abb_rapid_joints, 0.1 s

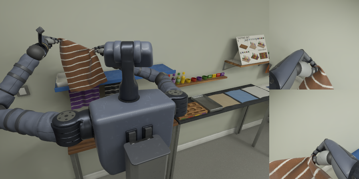R joints 83 23 -63 109 2 -68 135, 619 32 1569, 65 76 -8, 72 -57 38, 0, tips 14 40 126, 16 53 126, 6 45 63, -10 43 56, -22 42 51. L joints 89 60 -50 107 49 -47 111, 618 230 1641, 63 -76 -15, -76 -57 -30, 0, tips 14 -41 125, 17 -52 126, 6 -45 63, -11 -43 56, -22 -42 51. Torso joints 923. Base. Camera -455 174 1816, 83 -32 -45, -37 -93 -1
T_ROB_R: MoveAbsJ [83.4,22.9,-62.5,109.4,2.1,-68.1,135.2], vmax, fine, tool0;
T_ROB_R: g_MoveTo 0.0;
T_ROB_R: Set_thumb [14.3,40.5,125.6];
T_ROB_R: Set_index [16.3,53.1,126.1];
T_ROB_R: Set_middle [6.5,44.9,62.5];
T_ROB_R: Set_ring [-10.0,43.1,56.1];
T_ROB_R: Set_little [-21.8,41.8,50.8];
T_ROB_L: MoveAbsJ [89.2,59.6,-50.2,107.0,49.3,-47.4,110.7], vmax, fine, tool0;
T_ROB_L: g_MoveTo 0.0;
T_ROB_L: Set_thumb [14.2,-40.6,124.6];
T_ROB_L: Set_index [16.6,-51.5,125.6];
T_ROB_L: Set_middle [6.3,-45.0,62.5];
T_ROB_L: Set_ring [-10.5,-43.1,55.8];
T_ROB_L: Set_little [-21.9,-41.7,51.1];
Set_torso [923.2];
Set_base [0.0,0.0,0.0];

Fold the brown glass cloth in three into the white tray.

T_ROB_R: MoveAbsJ [86.1,21.7,-62.9,107.2,3.0,-68.4,135.1], vmax, fine, tool0;
T_ROB_R: Set_thumb [15.7,52.5,121.6];
T_ROB_R: Set_index [18.1,41.8,122.2];
T_ROB_R: Set_middle [6.5,44.7,63.1];
T_ROB_R: Set_ring [-10.1,43.0,55.9];
T_ROB_R: Set_little [-21.2,41.1,51.4];
T_ROB_L: MoveAbsJ [93.5,57.1,-50.2,102.1,53.8,-48.8,105.9], vmax, fine, tool0;
T_ROB_L: Set_thumb [15.7,-50.7,121.6];
T_ROB_L: Set_index [18.3,-41.3,122.0];
T_ROB_L: Set_middle [6.3,-44.8,63.2];
T_ROB_L: Set_ring [-10.7,-43.4,55.6];
T_ROB_L: Set_little [-21.5,-41.7,51.2];
Set_torso [920.7];
